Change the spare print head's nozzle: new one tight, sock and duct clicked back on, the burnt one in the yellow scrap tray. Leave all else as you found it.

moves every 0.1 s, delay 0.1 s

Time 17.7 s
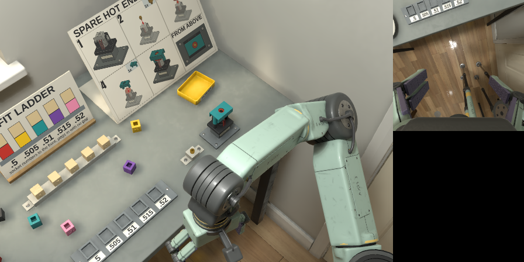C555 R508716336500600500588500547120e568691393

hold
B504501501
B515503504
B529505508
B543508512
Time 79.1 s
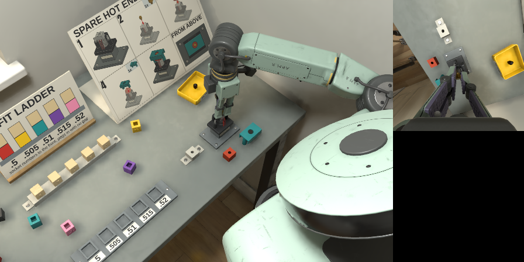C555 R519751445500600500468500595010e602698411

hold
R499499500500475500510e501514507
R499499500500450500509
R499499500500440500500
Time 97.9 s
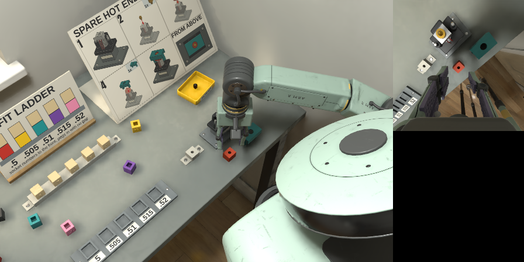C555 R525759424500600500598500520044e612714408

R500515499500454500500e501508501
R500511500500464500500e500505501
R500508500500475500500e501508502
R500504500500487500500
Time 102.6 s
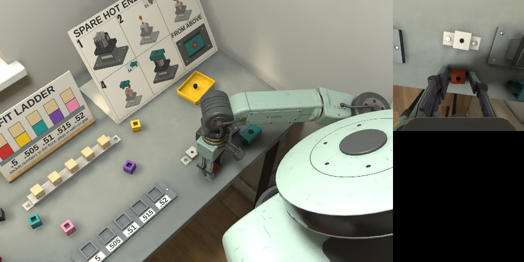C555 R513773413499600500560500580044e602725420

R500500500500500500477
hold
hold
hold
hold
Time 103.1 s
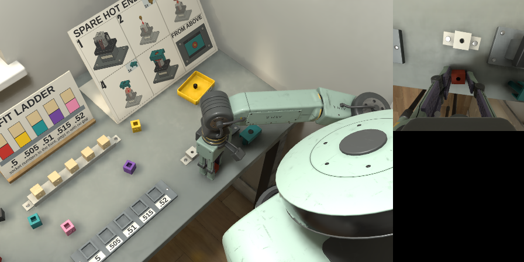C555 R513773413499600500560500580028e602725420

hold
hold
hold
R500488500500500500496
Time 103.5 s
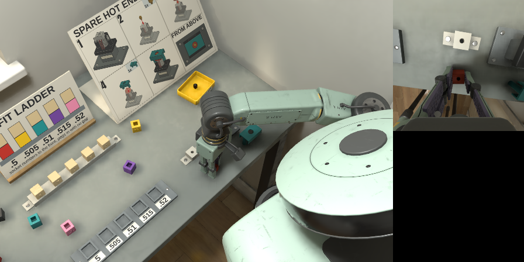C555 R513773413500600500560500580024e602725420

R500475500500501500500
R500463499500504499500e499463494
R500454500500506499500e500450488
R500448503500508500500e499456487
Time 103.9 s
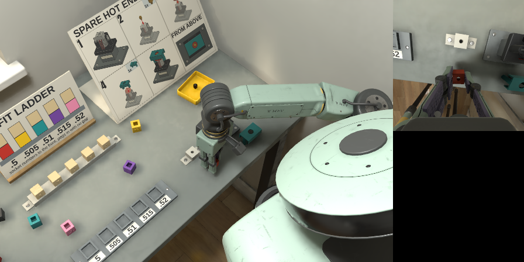C555 R513761413500600500563500578024e602712417

R501451508501508500500
R505461524504506500500
R508476539507504500500
R510490549509502500500
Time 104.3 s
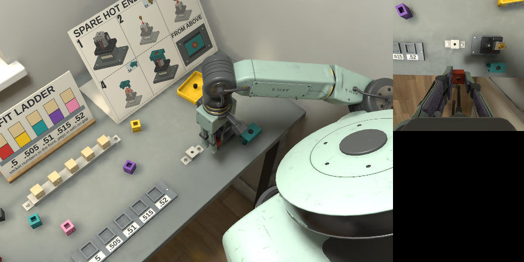C555 R514742420500600504570497571024e602704414

R510499550510501500500e505504497
R508503543509500500500e506504497
R506503533507500500500
R504506520505500500500
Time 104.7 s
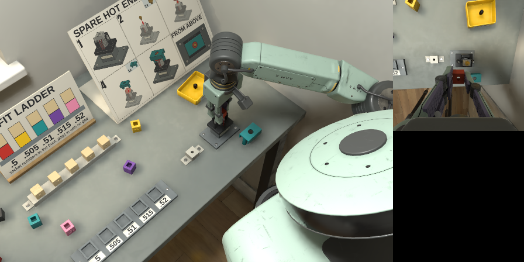C555 R518741439500599516571489570024e603705413

R502508510
R501510503
R500510501
R500510500
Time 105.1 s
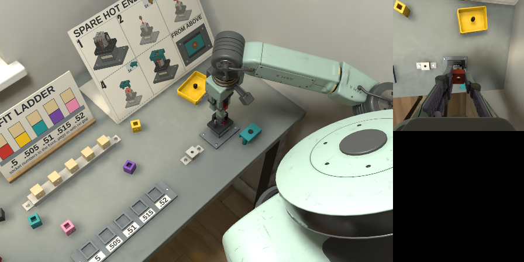C555 R519744443500598519571487569024e604707413

R500509500
R500506500
hold
hold
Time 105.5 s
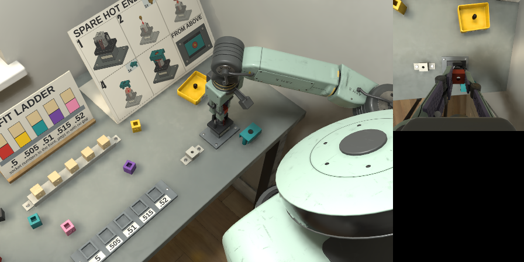C555 R519747443500598519571487569025e605709413

hold
R500502500
R500504500
R500505500
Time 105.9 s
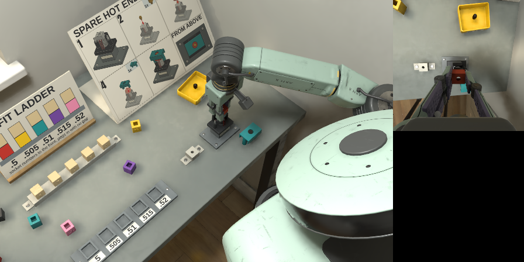C555 R519748443500598519571487569027e605709413

R500505500
R500505500
hold
R500502502
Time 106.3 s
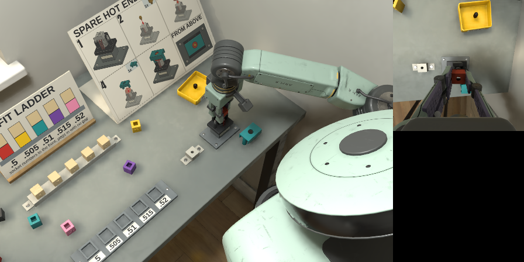C555 R519750443500598519571487569027e605710414

R500501503
R500501503496500500500
R500501503492500500500
R500501503491500500500
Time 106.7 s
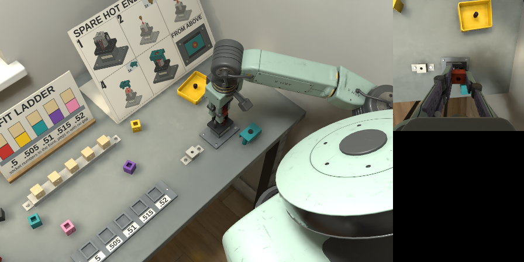C555 R519751444500599515571490570028e604711415

R500502503491500500500
R500502502493500500500e496499503
R500503501494500500500e498492499
R500503500
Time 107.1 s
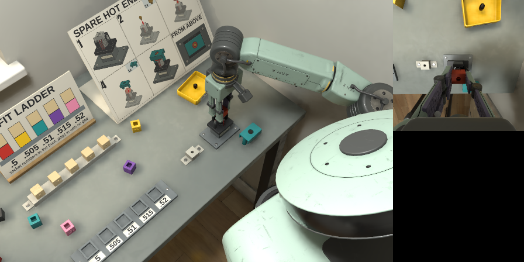C555 R519751445500600502571499571028e602710416

R500503500e501491496
hold
hold
hold
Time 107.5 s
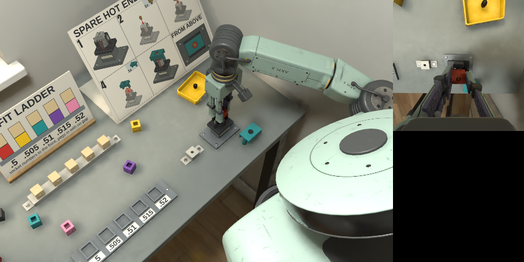C555 R519752445500600500571500571028e602708415

R500502500
R500505500
R500507500
R500509500
R500510500
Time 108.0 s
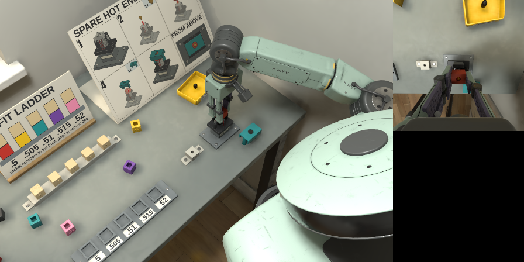C555 R519752444500600501571500571028e603709415

R500510500
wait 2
R500508500
R500505500
R500503500
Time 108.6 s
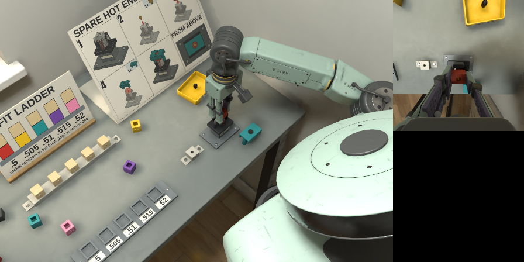C555 R519753444499600501571500570028e603709415

R500502500
hold
R500501500
hold
hold
R500501500499500499522
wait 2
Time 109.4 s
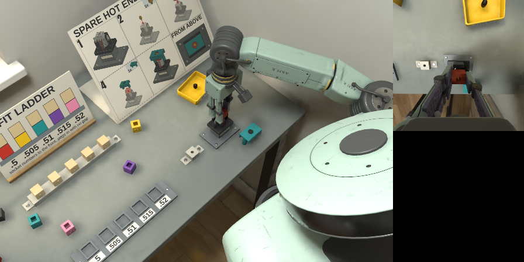C555 R519753444500600500571500570030e602709415

hold
hold
hold
R500493500
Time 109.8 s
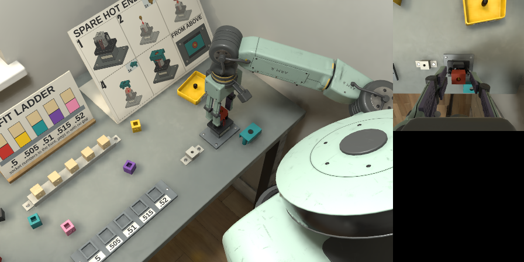C555 R519753444500600500571500570050e602709415

R500479500
R510473498
R528478493
R542491490500500500528
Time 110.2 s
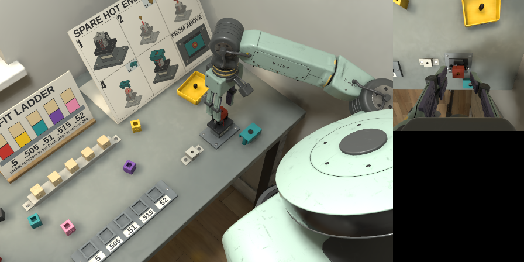C555 R522745444500600500571500570050e605706412

R547507489
R538525491e532521472
R523541494e522524482
R509542497e511522493
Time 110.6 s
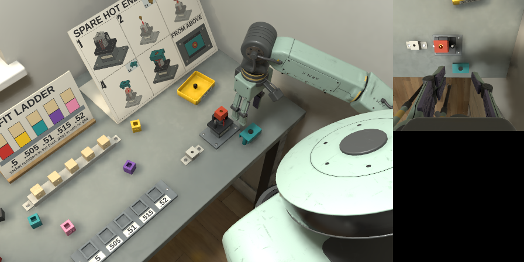C555 R539750439500600500571500570065e618714401

R502532499e506517498
R500520500e504510499
R500508500
R500502500
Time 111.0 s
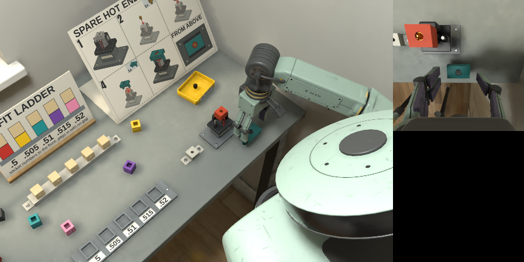C555 R540762439500600500571500570078e619719400

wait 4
R500500501
hold
hold
hold
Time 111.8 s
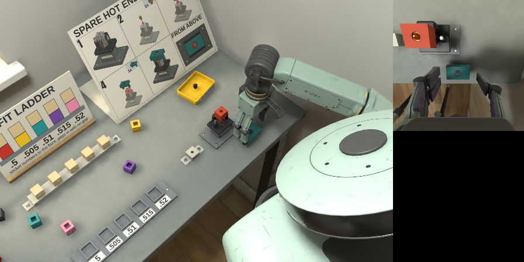C555 R540763439500600500571500570078e619719400

R500509500
R500518500
R500520500
R500516500
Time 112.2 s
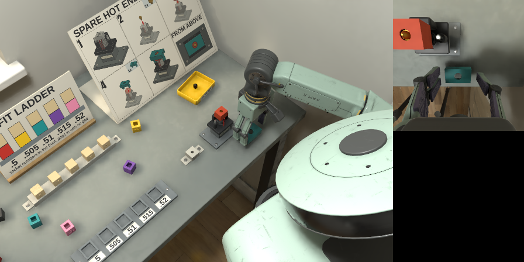C555 R540768439500600500571500570078e620722400

R500510499
hold
R500500500
R500500500500500501468
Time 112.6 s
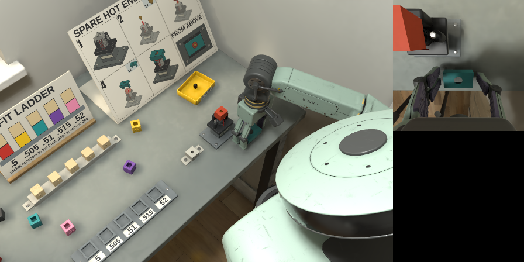C555 R540771439500600500571500570078e620723400

R500500500
hold
hold
hold
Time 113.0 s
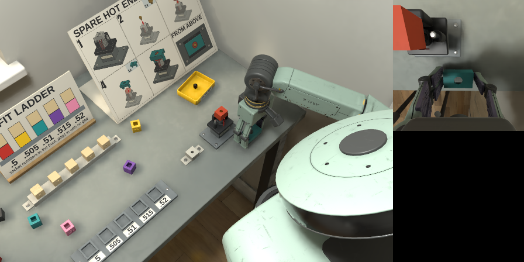C555 R540771439499600500571500570058e620724400

hold
hold
hold
hold
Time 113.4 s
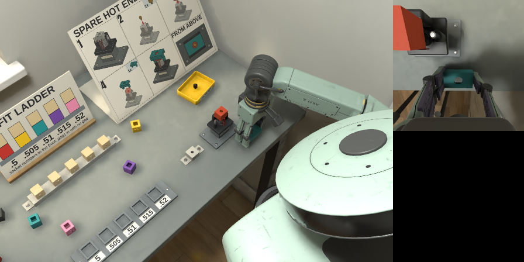C555 R540771439500600500571500570056e620724400

hold
R500488500
R500474500
R500459500
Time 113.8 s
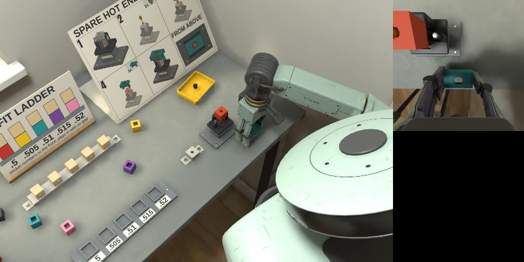C555 R540765439499600500571500570056e620721400

R499452501
R494449502
R485452503e483469510
R470467507
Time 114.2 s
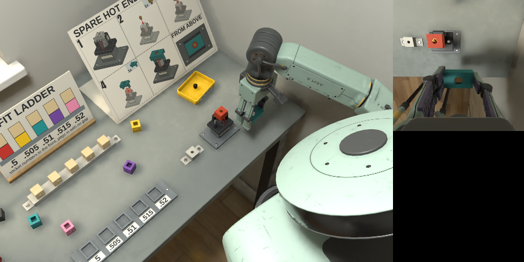C555 R537745440499600500571500570056e615710402

R457485511
R457498511
R466504508
R480510504
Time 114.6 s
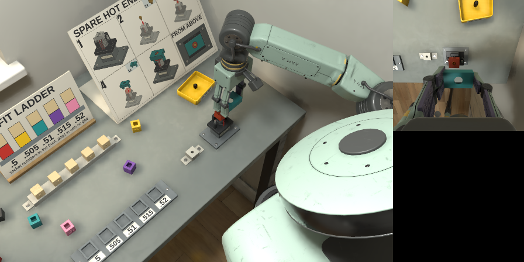C555 R521741444500600500571500570056e602704413

R492515502
R499517501
R500515501
R500510500
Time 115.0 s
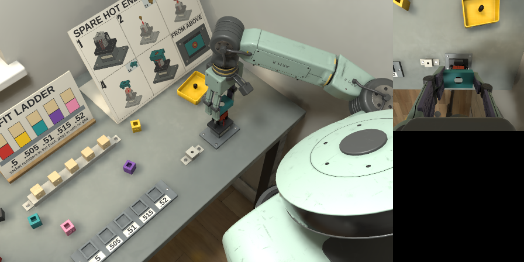C555 R519748445500600500571500570056e602707415

hold
hold
hold
R500502500
R501504500
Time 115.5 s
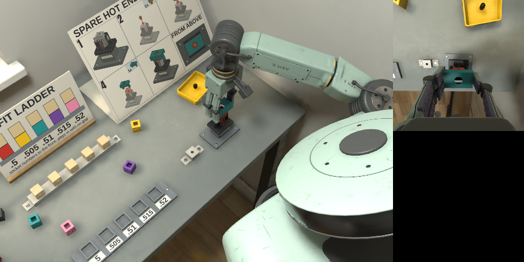C555 R519749445500600500571500570056e602707415

R501505500
R500506500
R499507500
R500507500
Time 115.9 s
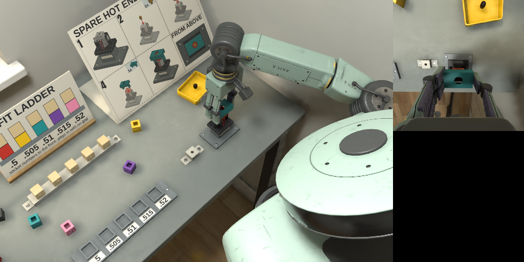C555 R519751445499600500571500570056e602708415

R500505500
hold
hold
R500503500e500497499
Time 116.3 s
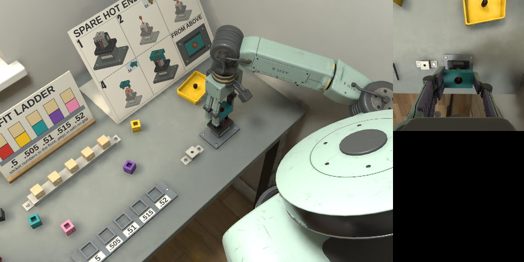C555 R519753445499600500571500570056e603709415

R500506500
R500508500
R500510500
R500512500
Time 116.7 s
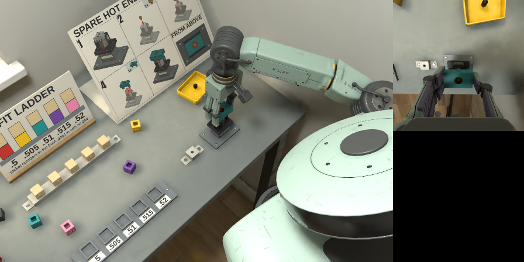C555 R519753444499600500571500570056e603708415

R500513500
hold
hold
R500510500
R500507500
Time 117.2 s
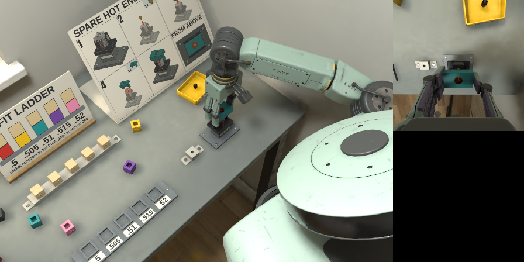C555 R519753444500600501571500570056e603708415

R501505500
R500503500
hold
hold
R500500500500500500500
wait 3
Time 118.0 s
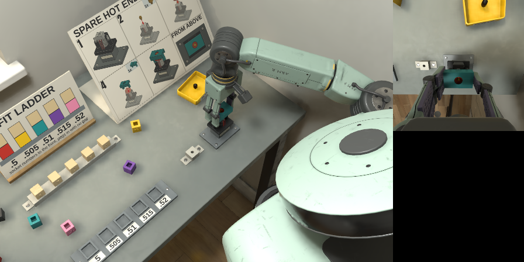C555 R519753444500600501571500570056e603708415

R500500500500500500522
hold
hold
hold
hold
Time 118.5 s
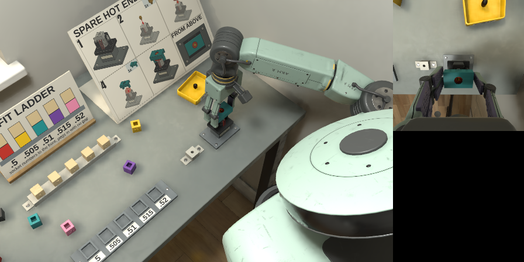C555 R519753444500600501571500570073e603708415

hold
R500497500
R501488500499500500500
R502476498
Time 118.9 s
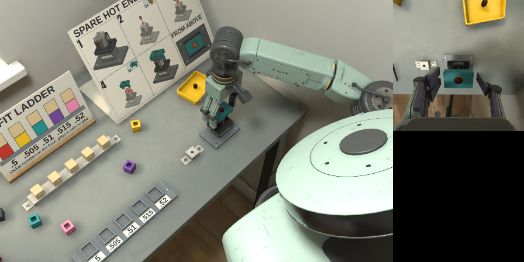C555 R519752444500600501571500570078e603708415

R506465494
R510461490
R515464486
R517471484
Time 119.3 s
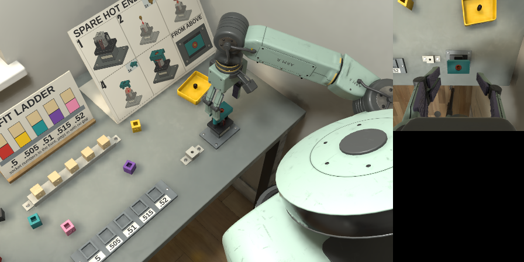C555 R522738441499600500571500570078e604702411

R514480486
R508488491e504492491
R504495496
hold
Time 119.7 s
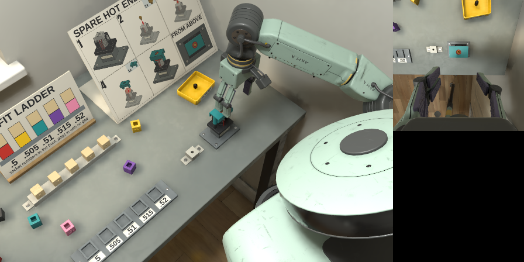C555 R527730436499600500571500570078e607699407

hold
hold
hold
hold
R499501501
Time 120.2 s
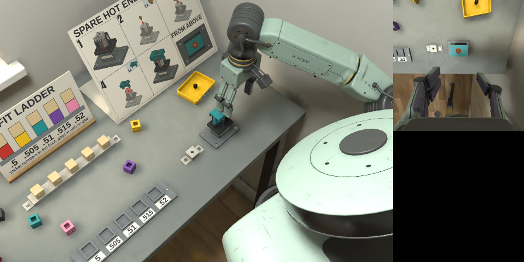C555 R527730436500600500571500570078e607699407

hold
hold
hold
hold
